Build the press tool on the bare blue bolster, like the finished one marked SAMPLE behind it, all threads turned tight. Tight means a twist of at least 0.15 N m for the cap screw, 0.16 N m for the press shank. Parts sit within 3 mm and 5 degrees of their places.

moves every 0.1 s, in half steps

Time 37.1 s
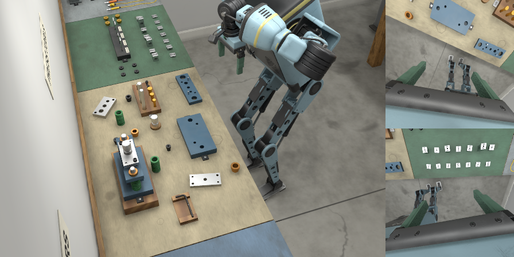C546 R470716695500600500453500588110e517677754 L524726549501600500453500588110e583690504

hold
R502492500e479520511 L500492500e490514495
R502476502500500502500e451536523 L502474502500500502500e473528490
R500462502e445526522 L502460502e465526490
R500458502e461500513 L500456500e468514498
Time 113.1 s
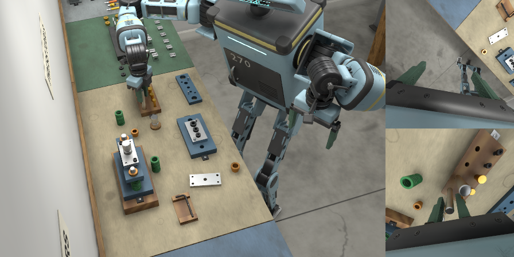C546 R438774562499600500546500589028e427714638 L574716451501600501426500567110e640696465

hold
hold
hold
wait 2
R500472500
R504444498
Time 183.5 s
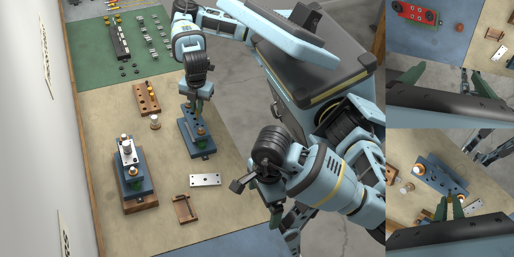C546 R493753518500600501592500462013e483701595 L534717393501600500469500595110e598696372

R498512500
hold
R500500500
hold
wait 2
R500510500
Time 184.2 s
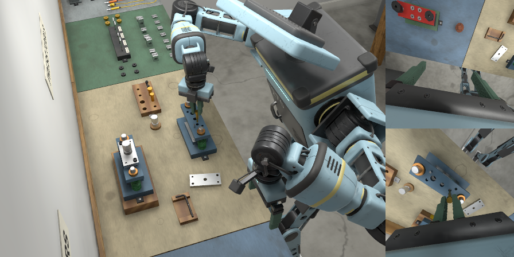C546 R493754518500600500592500462013e483701595 L534716394501600500469500595110e598696372

R500520500
R500522500
R500520500498500502500
R500516500
R500512500e500500502
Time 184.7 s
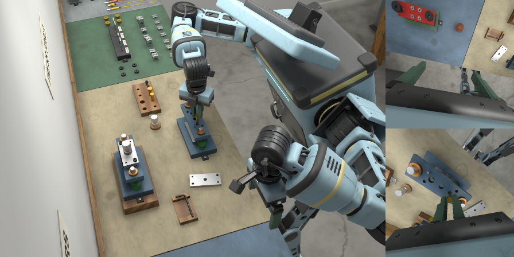C546 R493760518500600500592500462013e483704595 L534717394501600500469500595110e598696372

hold
hold
hold
R500514500
R500528500
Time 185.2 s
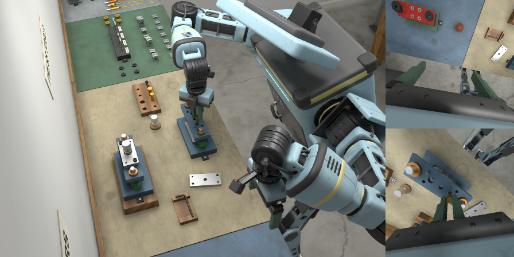C546 R493761518500600500592500462013e482704595 L534716394501600500469500595110e598696372

R500534500
R500534500
R500526500
R500516500500500500511
hold
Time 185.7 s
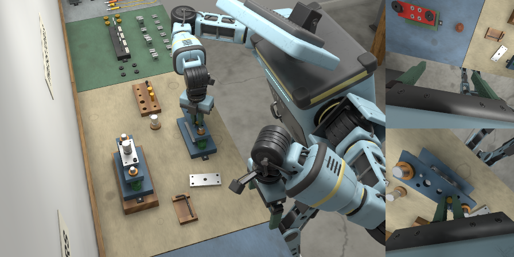C546 R493769518500600500592500462014e482708595 L534716394501600500469500595110e598696372

hold
hold
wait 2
R500484500
R498466502500500500506
R485454517500498500500
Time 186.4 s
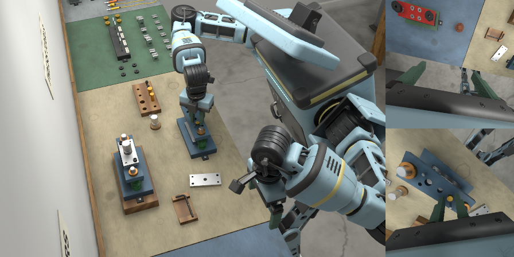C546 R493765518500600500592500462024e482707595 L534717394501600500469500595110e598696372

R468452538500494500500
R448462564500490500500e527482568
R433476585500488500500
R426492593500488500500
R426502593500488500500
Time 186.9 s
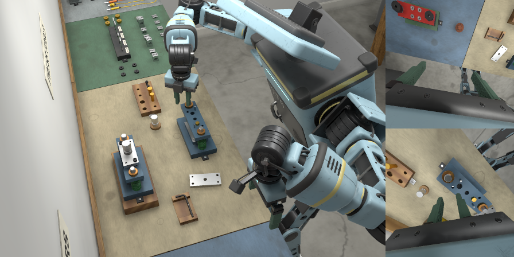C546 R478757536500600499595500470030e489705613 L534717394501600500469500595110e598696372

R426508591502488500500
R426514591502488500500
R426522589500488500500e531512544
R428526589500488500500e526510534
R431534585500488502500e520514525
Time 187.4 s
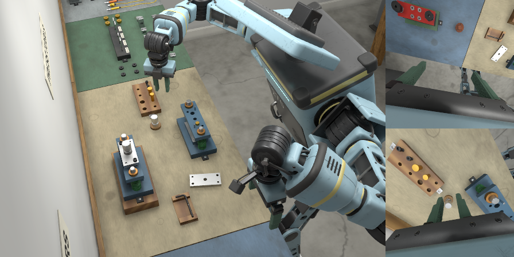C546 R458762560500600500598499481030e498709626 L534717394501600500469500595110e598696372

R435544580500488502500e515516519
R452552561502492500500
R468546538
R485534517500498502500
R496520504
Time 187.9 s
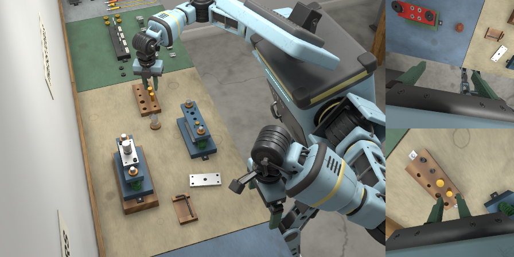C546 R446773574500600500599500487030e500713629 L534716394501600500469500595110e598696372

R500510498
hold
hold
R500500500
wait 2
R500518500
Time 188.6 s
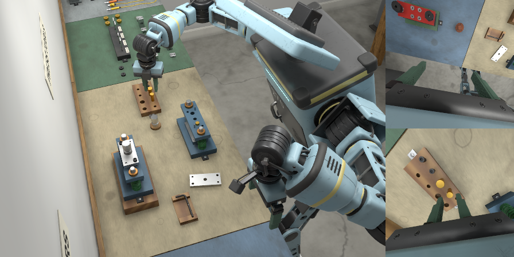C546 R446775574499600500599501487030e500714629 L534716394501600500469500595110e598696372

R500536500
R500536500500500498500
R500522500
R500510498
hold
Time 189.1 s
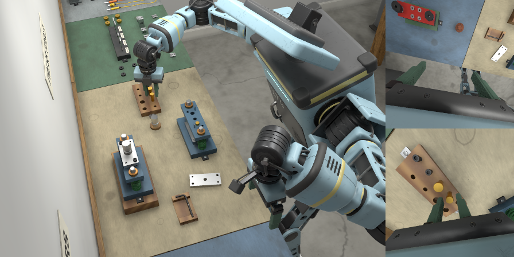C546 R446782574500600500599500487030e500716629 L534717394501600500469500595110e598696372

hold
R500500502500500500470
hold
hold
hold
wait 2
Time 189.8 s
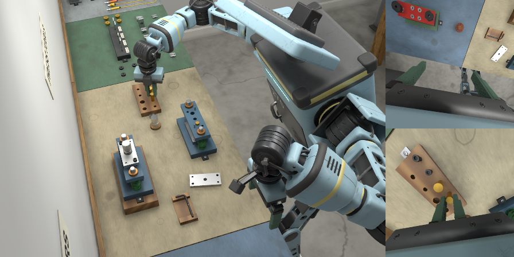C546 R446782574500600500599500487017e500716629 L534717394501600500469500595110e598696372

R500472500
R504444496
R519424479500498500500
R537420459502494500500
R554422438502490500500e491468489
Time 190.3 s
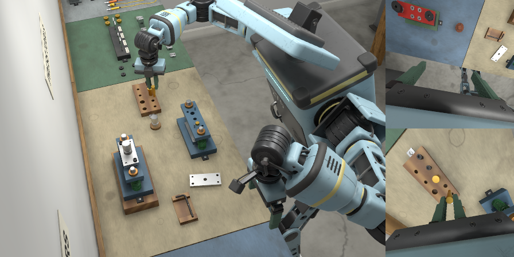C546 R450767570500600500599500489017e500712629 L534716394501600500469500595110e598696372

R567432423500488500500e485468479
R575444415500486500500e480474473
R578452411500486498500e474478464
R580460409500486498500e469474454
R582468408500486498500e466474446
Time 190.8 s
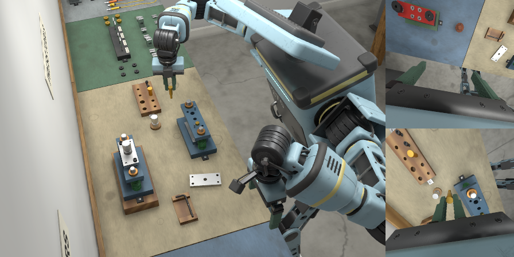C546 R470752548500600501600500501017e494704620 L534717394501600500469500595110e598696372

R584476406498484500500e466474436
R580488409498486500500
R565508426500490498500
R549528447500492498500
R526530470
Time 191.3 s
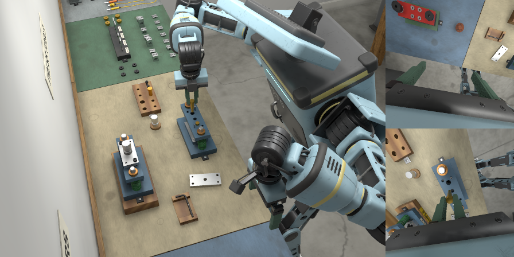C546 R490751527500600501599500513017e486701603 L534717393501600500469500595110e598696372

R507522491
R500510500
hold
hold
hold
hold
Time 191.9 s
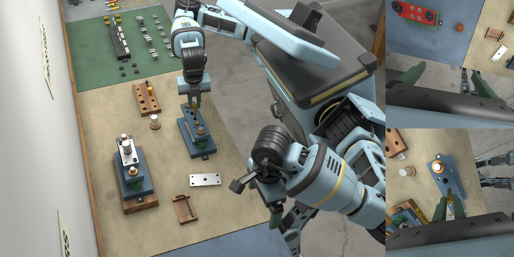C546 R491754525500600500599500513017e485702602 L534717394501600500469500595110e598696372

R498510500
R498520498
R498524498
R500520498
R500516500
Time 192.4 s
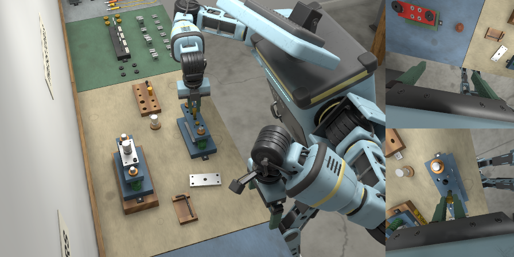C546 R491759525500600500599500513017e485704602 L534717394501600500469500595110e598696372

R500512500
hold
hold
hold
R500512500
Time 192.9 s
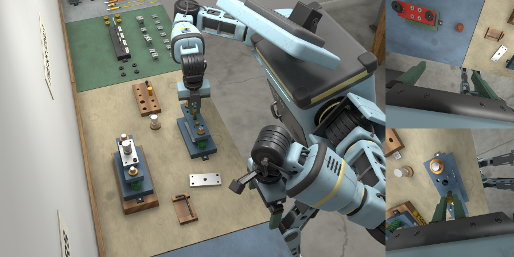C546 R491760525500600500599500513017e485705602 L534716394501600500469500595110e598696372

R500526500
R500536500
R500536500e498512500
R500526500
R500514500500502500510
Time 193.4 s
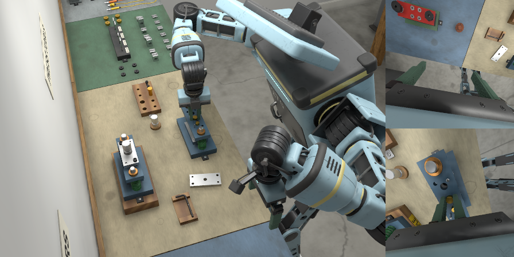C546 R491769525500600500599500513017e484709602 L534717394501600500469500595110e598696372

hold
R498502500500500500500
hold
R500502500
hold
R500502500
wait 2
R500484500
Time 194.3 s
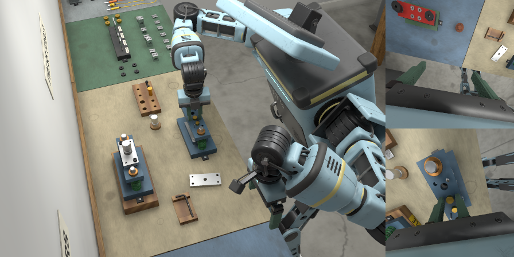C546 R491769525500600500599500513027e484709602 L534717394501600500469500595110e598696372

R498466504500500500507
R485454519500502500500
R469452540500504500500
R448462566500506500500
R433478585500506500500e539496572
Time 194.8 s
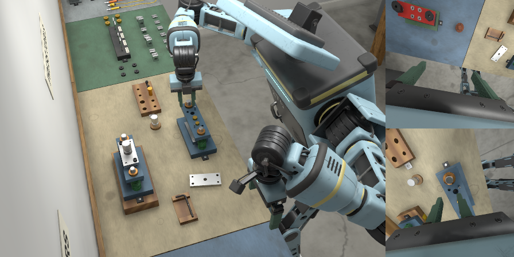C546 R482758536500600500600500510033e488705611 L534717393501600500469500595110e598696372

R426492595500508500500e543502571
R424500595500508500500e542508565
R426510593502508500500
R426514593502508500500
R426520593500508500500
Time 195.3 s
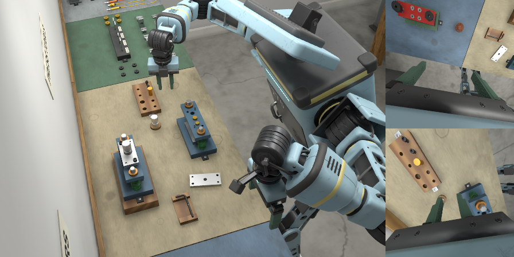C546 R461759561501600500600499502033e498708627 L534717394501600500469500595110e598696372

R426526593500508502500
R430536591500508502500
R435544582500508502500e511510511
R448548562
R466548538502502500500
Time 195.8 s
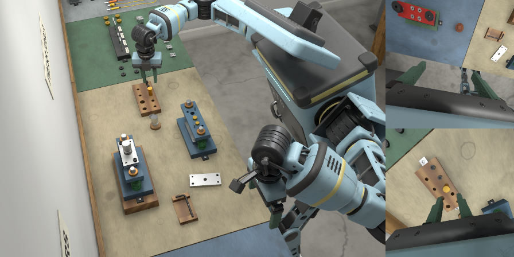C546 R444770582500600500600500496033e503712632 L534716394501600500469500595110e598695372

R485538519502502500500
R494522504
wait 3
R500500500
hold
hold
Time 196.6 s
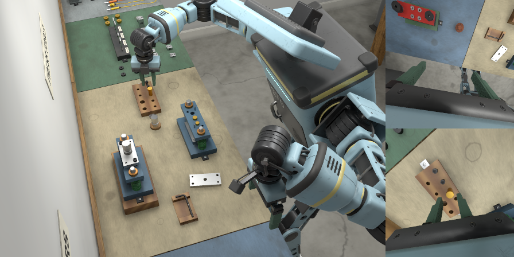C546 R443775583500600501600500495033e503714632 L534717394501600500469500595110e598696372

R502520500
R502538500
R502536500
R500522500
R500510500
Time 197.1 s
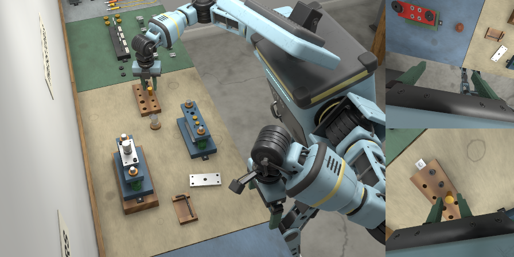C546 R443781583500600501600500495033e502716632 L534717394501600500469500595110e598696372

hold
hold
R498500500498500500467
hold
R500500500
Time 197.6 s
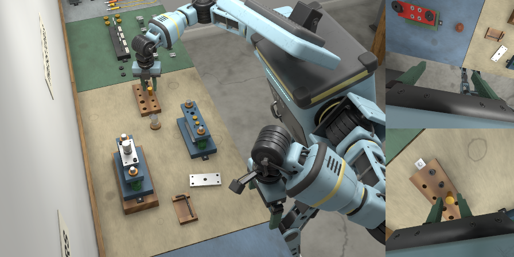C546 R443782583500600500600500495033e503716632 L534716394501600500469500595110e598696372

hold
hold
hold
hold
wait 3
R500472500
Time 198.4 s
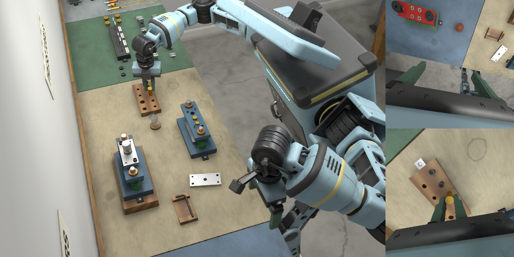C546 R443781583500600500600500495020e503716632 L534717394501600500469500595110e598696372

R502444498
R515426483
R532422464
R546424445502502500500e496472494
R560430432500504500500e493474492
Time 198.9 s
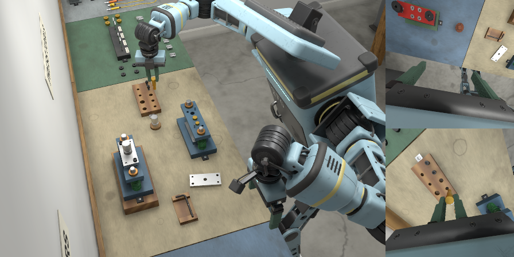C546 R451761574500600500600500494020e503710632 L534716394501600500469500595110e598696372

R567440423500504500500e489474487
R571446419500504498500
R571452417500504498500
R573462415500504498500
R572468413500504500500
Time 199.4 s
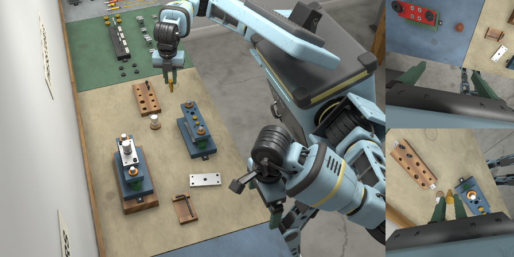C546 R470748553500600500600500490020e498704626 L534717394501600500469500595110e598696372

R574476413500504500500e467474450
R575492415498504500500e466478442
R569508421498504498500e468484442
R548528441
R528542466500502500500
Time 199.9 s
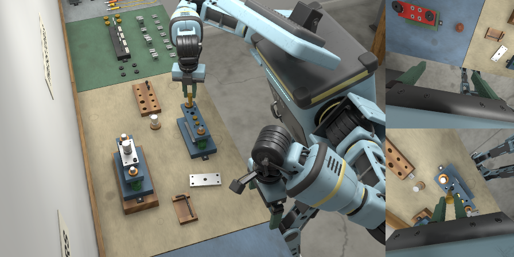C546 R488750533500600500599500487020e490700611 L534717393501600500469500595110e598695372

R511538487
R504520496
R500508500
hold
hold
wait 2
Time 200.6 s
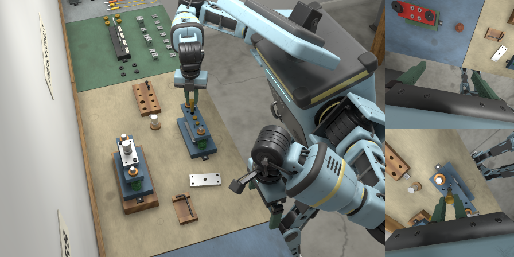C546 R488754532500600500599500487020e488702610 L534717394501600500469500595110e598696372

R500510502
R498518502
R498522502500500498500
R500520500
R500518500
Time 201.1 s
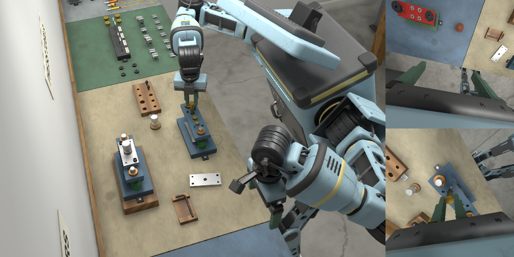C546 R488759533501600500599499487020e488704610 L534717394501600500469500595110e598696372

R500512500
hold
hold
hold
R500512500
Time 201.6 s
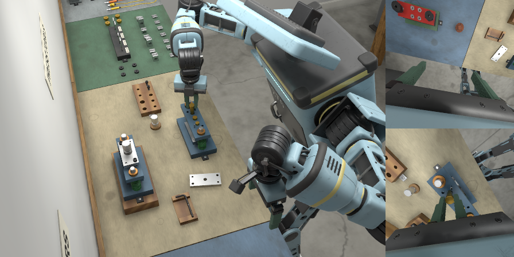C546 R488760533500600500599500487020e488705610 L534716394501600500469500595110e598696372

R500526500
R500536500
R500536500
R500526500
R500514500500500500510
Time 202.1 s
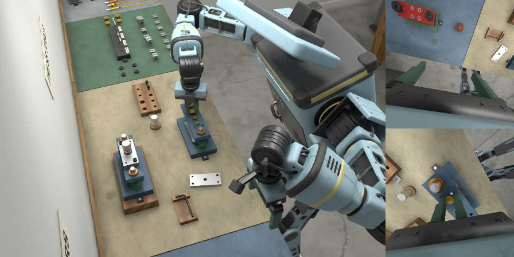C546 R488769533501600500599499487020e488709610 L534717394501600500469500595110e598696372

R500506500
hold
hold
hold
hold
R498484500e500486500
